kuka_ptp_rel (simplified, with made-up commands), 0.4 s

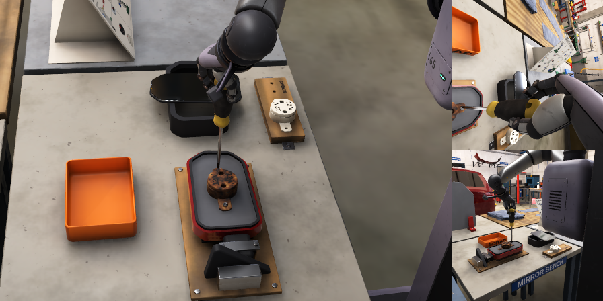R joints 128 9 46 98 107 90 -59, 459 -71 239, -26 -15 -95, 52 -85 -1, 26, tips 12 18 104, 20 56 105, 4 57 105, -8 36 46. Torso joints 808. Base. Camera 665 871 969, -17 -73 -67, -98 18 6

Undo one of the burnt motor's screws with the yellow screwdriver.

PTP_REL {A1 -6.61, A2 1.36, A3 -2.95, A4 -17.76, A5 24.76, A6 10.04, A7 30.54}
GRIP(10.8)
